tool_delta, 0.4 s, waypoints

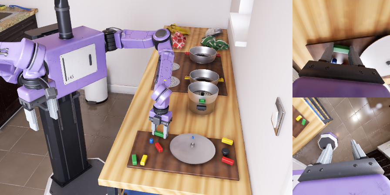R -305 514 713, 0 100 0, -59 0 -81, 60. L 67 846 1070, 0 100 0, 88 0 -47, 47. Base. Camera 871, 0 52 85, 100 0 0

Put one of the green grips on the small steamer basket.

R500500500 L525513461500500497490 B500500500
